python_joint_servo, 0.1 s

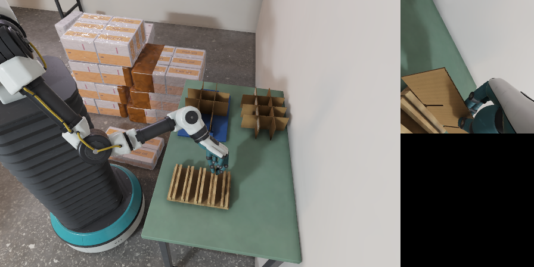R joints 12 32 79 -13 -76 32, 422 -585 138, -29 -37 -88, 74 -68 4, 0, tips 15 40 125, 24 53 126, 7 53 126, -10 42 56, -22 42 51. Torso joints 453. Base. Camera 67 -929 917, 40 51 -76, 81 -58 4
arm.servo_j([0.217, 0.565, 1.387, -0.229, -1.333, 0.558])
arm.gripper.move(0.000)
arm.move_thumb(0.015, 0.040, 0.125)
arm.move_index(0.024, 0.053, 0.126)
arm.move_middle(0.007, 0.053, 0.126)
arm.move_ring(-0.010, 0.042, 0.056)
arm.move_little(-0.022, 0.042, 0.051)
torso.move(0.453)
base.move(0.000, 0.000, 0.000)

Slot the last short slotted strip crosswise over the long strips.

arm.servo_j([0.309, 0.469, 1.363, -0.336, -1.378, 0.496])
arm.move_thumb(0.016, 0.053, 0.120)
arm.move_index(0.022, 0.046, 0.123)
arm.move_middle(0.006, 0.046, 0.122)
arm.move_little(-0.021, 0.042, 0.051)
